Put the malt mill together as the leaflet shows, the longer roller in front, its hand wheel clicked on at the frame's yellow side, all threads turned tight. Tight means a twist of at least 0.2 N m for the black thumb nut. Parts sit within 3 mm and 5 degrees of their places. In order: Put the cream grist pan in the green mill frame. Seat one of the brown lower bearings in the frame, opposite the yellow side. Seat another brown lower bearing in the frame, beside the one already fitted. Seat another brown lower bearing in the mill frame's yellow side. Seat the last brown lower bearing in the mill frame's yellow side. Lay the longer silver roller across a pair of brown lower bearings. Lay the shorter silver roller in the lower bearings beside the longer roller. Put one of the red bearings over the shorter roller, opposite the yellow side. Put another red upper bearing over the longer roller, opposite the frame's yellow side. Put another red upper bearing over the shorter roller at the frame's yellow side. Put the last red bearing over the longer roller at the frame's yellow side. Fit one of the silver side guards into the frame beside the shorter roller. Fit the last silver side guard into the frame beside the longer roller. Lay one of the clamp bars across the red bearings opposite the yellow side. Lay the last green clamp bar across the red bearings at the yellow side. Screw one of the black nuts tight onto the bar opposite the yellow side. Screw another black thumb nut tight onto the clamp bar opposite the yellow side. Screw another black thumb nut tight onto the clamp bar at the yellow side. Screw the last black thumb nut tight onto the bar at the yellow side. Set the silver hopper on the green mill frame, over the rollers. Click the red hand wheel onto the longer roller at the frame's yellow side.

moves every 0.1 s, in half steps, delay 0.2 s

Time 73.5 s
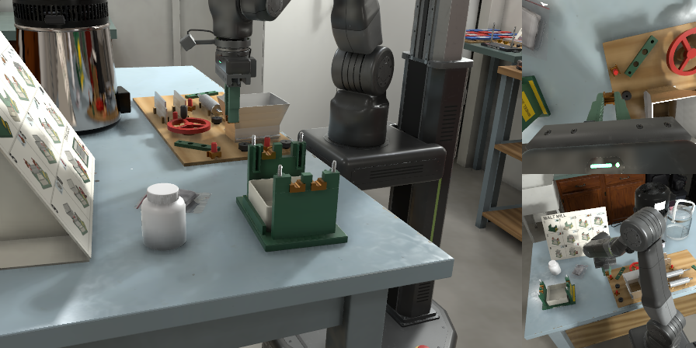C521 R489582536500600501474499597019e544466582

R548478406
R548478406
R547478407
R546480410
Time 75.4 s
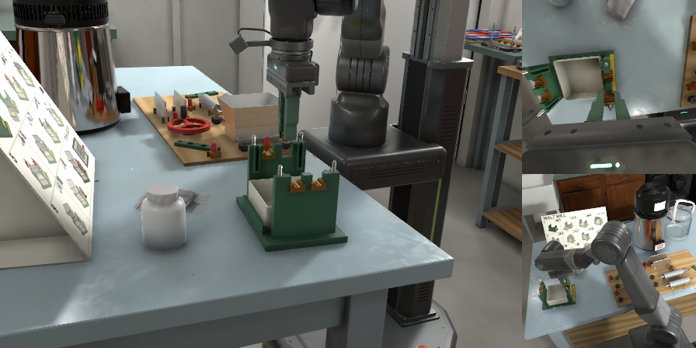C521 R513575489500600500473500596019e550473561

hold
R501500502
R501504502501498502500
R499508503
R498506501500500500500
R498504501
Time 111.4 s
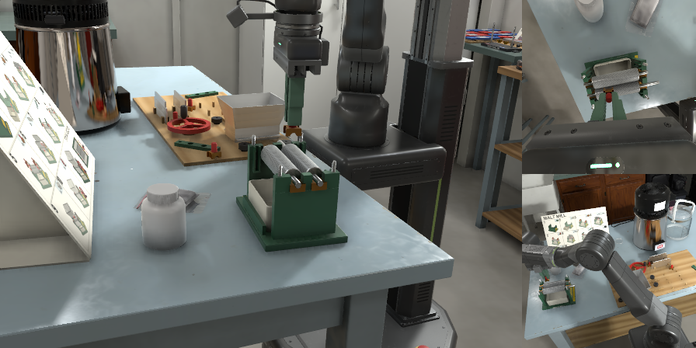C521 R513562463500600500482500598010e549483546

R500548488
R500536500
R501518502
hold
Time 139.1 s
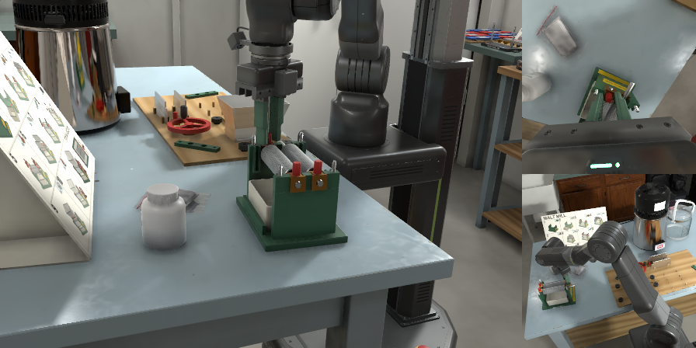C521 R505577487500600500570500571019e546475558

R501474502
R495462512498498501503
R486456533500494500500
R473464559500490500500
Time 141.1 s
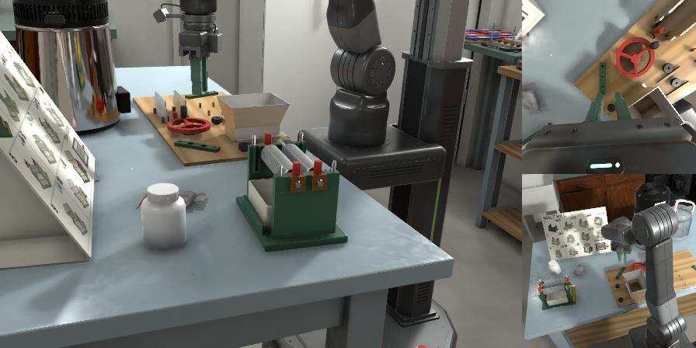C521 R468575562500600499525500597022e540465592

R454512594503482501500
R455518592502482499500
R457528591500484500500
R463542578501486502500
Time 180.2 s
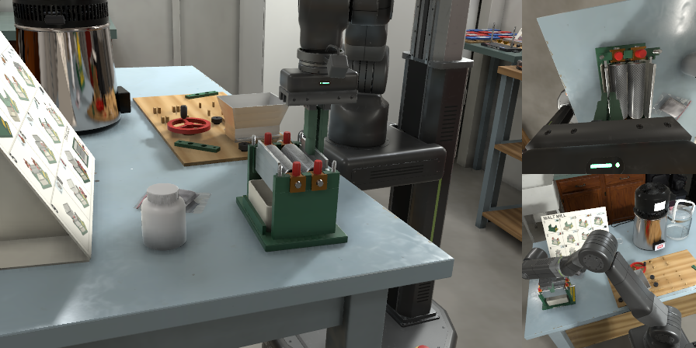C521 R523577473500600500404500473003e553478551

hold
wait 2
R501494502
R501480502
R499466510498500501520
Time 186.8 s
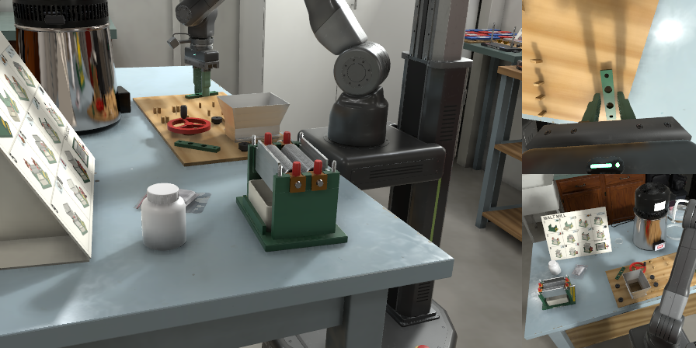C521 R461603670500600500439500579020e511477631

hold
R500496500
R500482500
R503462496
R506438485
R509422472500502500500
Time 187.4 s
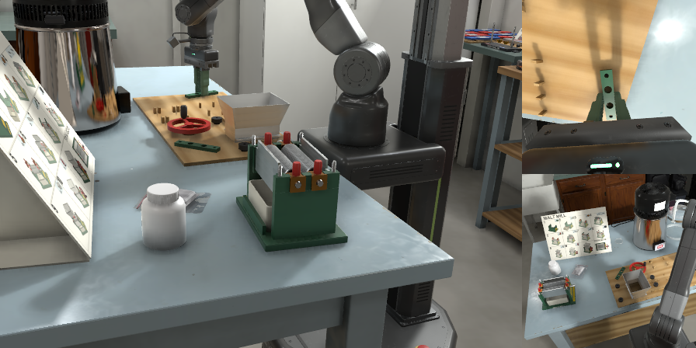C521 R460602671500600500439500579019e512477631

R517428445500504500500
R523444418500504500500
R527462402500504500500
R529476397498504501500
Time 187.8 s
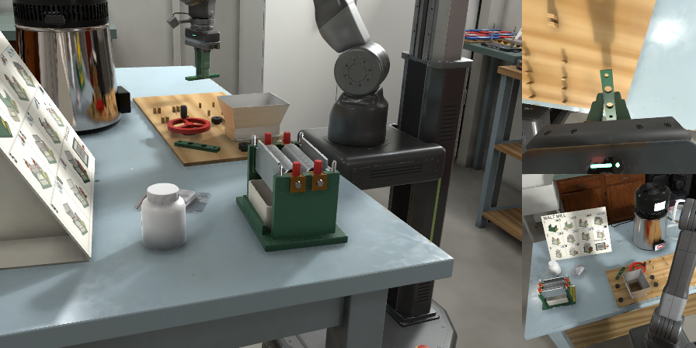C521 R462587664500600500440500580019e522470624

R530484394498504501500
R529488392497506499500
R529488392499506498500
R529488392500504500500
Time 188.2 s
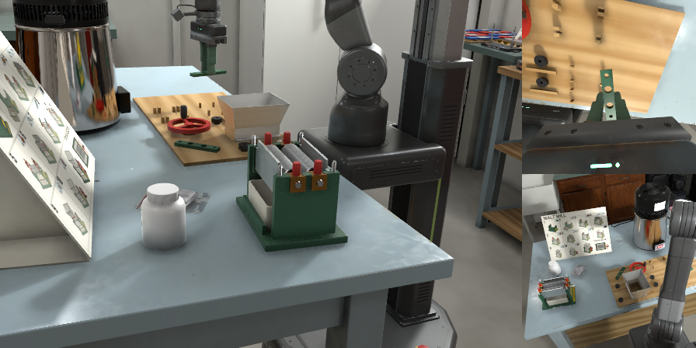C521 R468581642500600501442499582019e535465614

R531488391498504501500
R529488392498506501500
R529490392497506499500
R529490392497506499500
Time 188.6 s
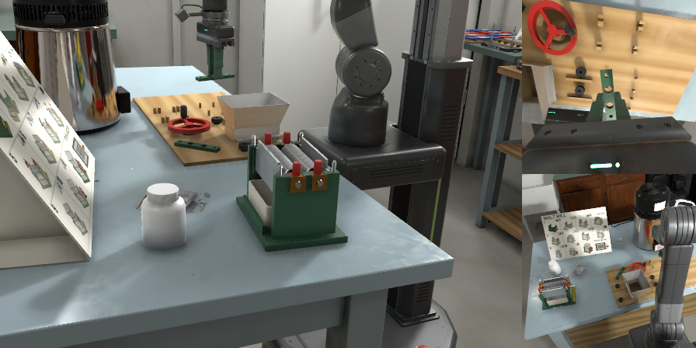C521 R474579619500600501446499584019e546462608

R530488394497506499500
R529488392498506501500
R529490392500506500500
R529490392499506498500
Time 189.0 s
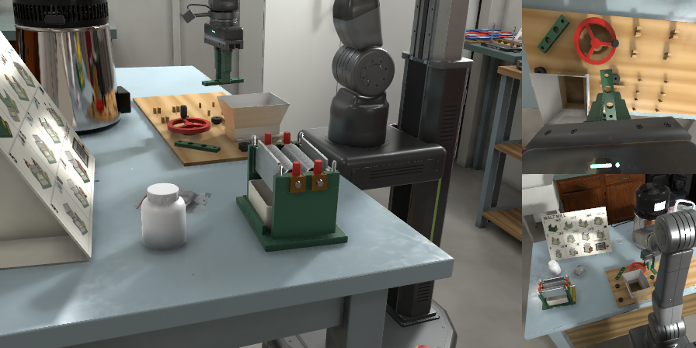C521 R480577596500600500450500586019e553461605

R527488393497506499500
R527488393497506499500
R529488392497506499500
R528490390497506499500
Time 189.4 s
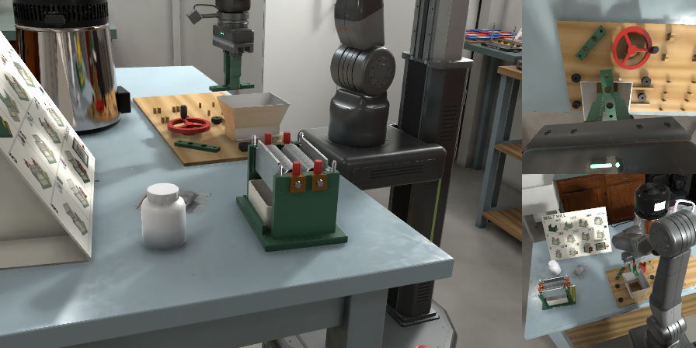C521 R487574573500600501454499589019e555461603

R529490392499506498500
R529488392500506500500
R526488391498506501500
R527490393497506499500
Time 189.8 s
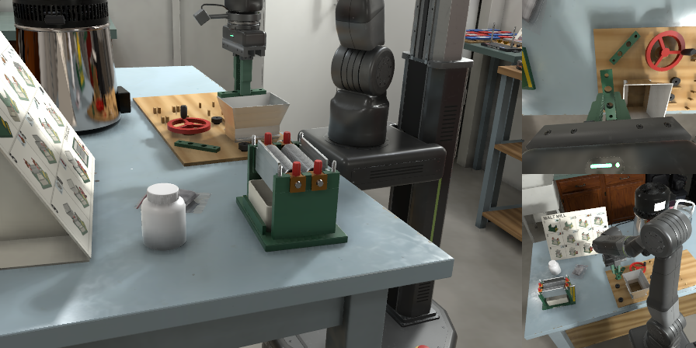C521 R493572549500600501458499591019e553462596

R529490392497506499500
R529490392499506498500
R529488392499506498500
R527488393498506501500
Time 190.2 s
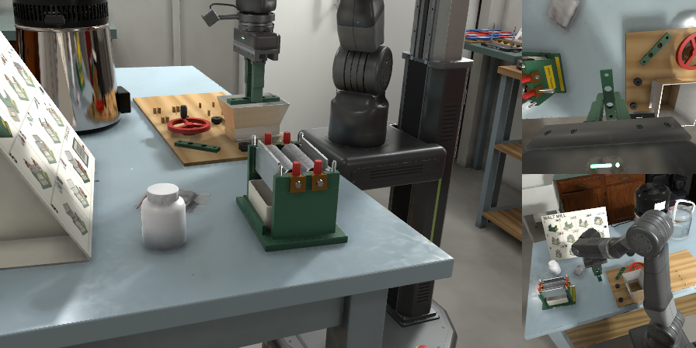C521 R499570526500600500462499593019e551464586

R527488393498506501500
R528490395
R528490395499504498500
R528488395497506499500
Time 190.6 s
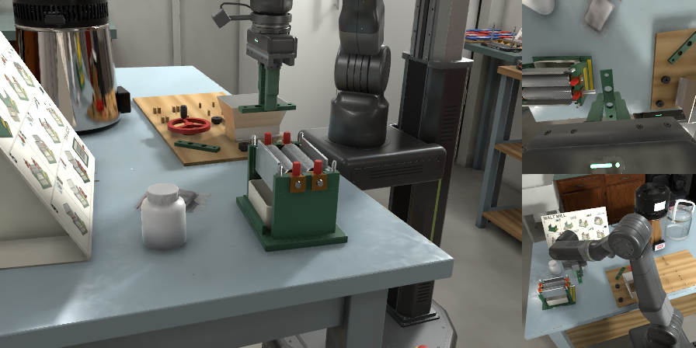C521 R505567503500600501466499594019e550468573

R528488395498506501500
R529488397500504500500
R529490397499504498500
R528494399497504499500
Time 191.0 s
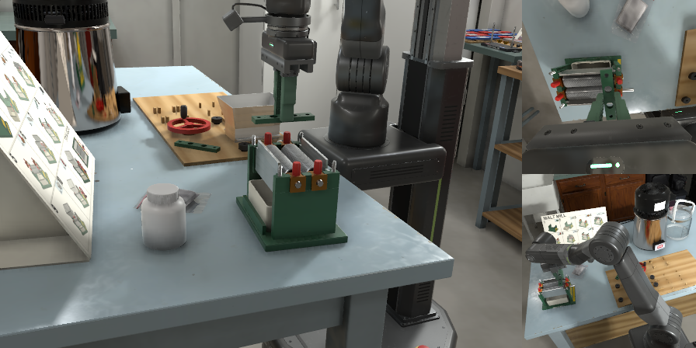C521 R511565479500600500470499595019e550475557

R524508413498504501500
R519522432
R509530463
R502528492
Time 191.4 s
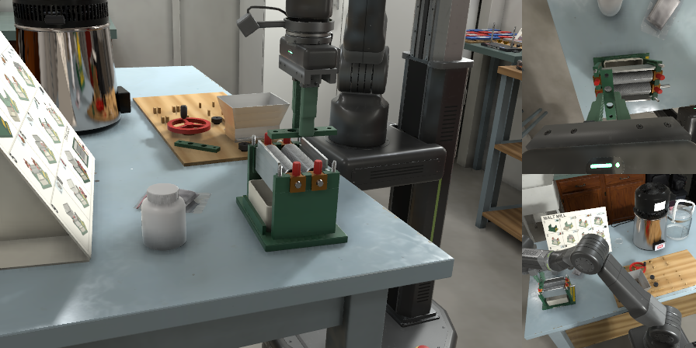C521 R517565458500600501473499596019e551486541

R500516504
hold
hold
hold
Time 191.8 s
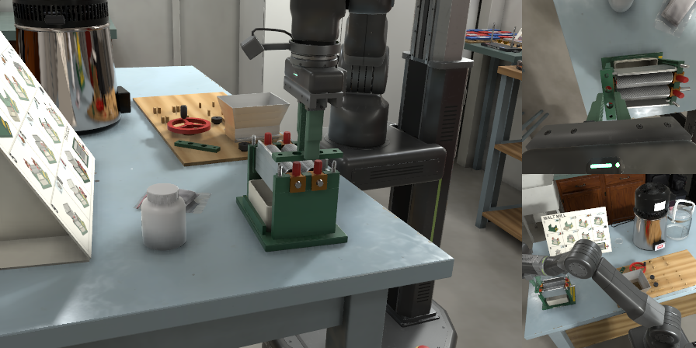C521 R518571453500600500473500596019e551490537

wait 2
R500496504
hold
R500498504
R500498504
hold
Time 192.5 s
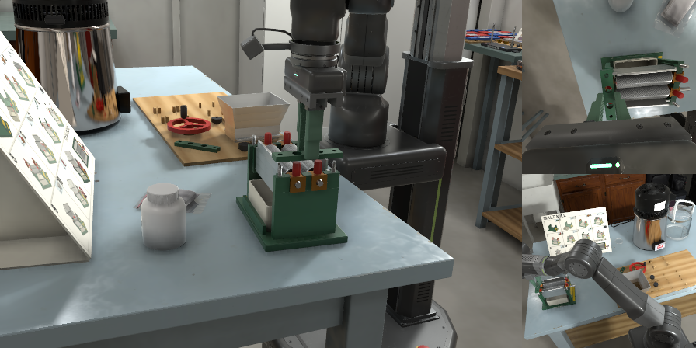C521 R518571453500600500473500596019e551489537

hold
R502502503
R505506504499500498500
R505508504
R499506503
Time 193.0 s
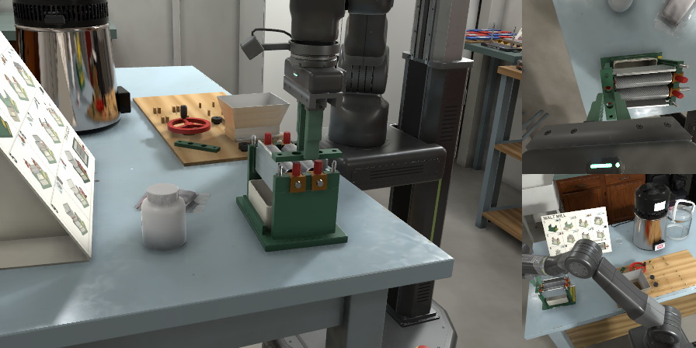C521 R518571453500600500473500596019e551489537

R498502501
R500500500
hold
R503498505
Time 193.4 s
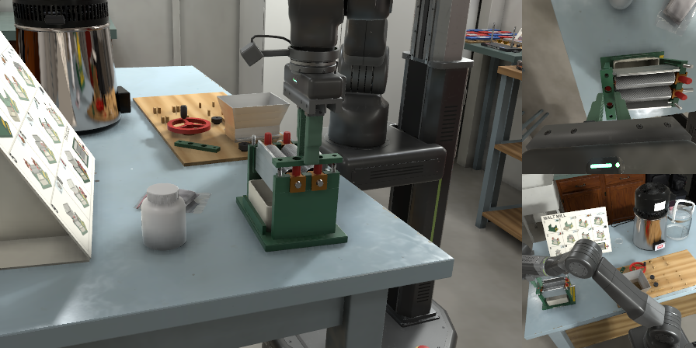C521 R518573453501600500473500596019e550490537

R501498506
R497498504
R498498501
R503498501
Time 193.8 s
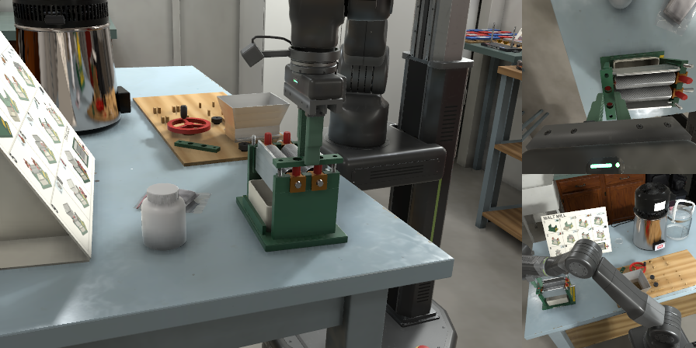C521 R519573453501600500473500596019e550489537

hold
R500498504
R498502505
R499504503
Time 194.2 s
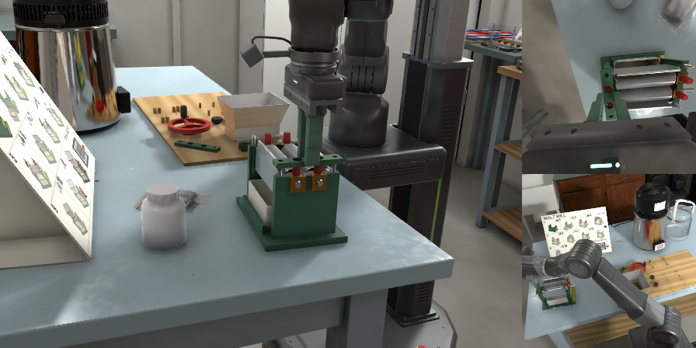C521 R519573453501600500473500596019e550490537

R501506502
R501508502
R501508502
R501506502
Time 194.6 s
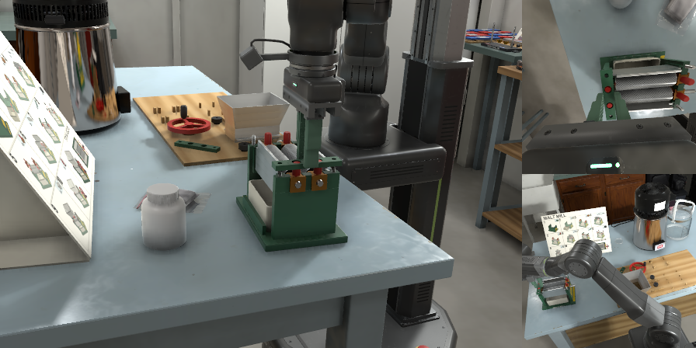C521 R518574453501600500473500596019e550490537

R501506502
R502506503
hold
hold
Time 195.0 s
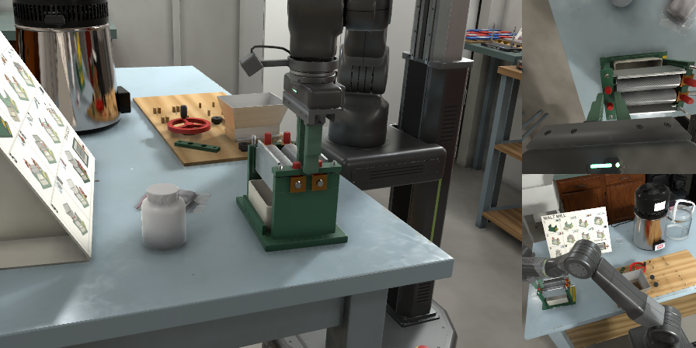C521 R518576453501600500473500596019e550490536

hold
R501500502500500500510
R501500502500500500508
hold
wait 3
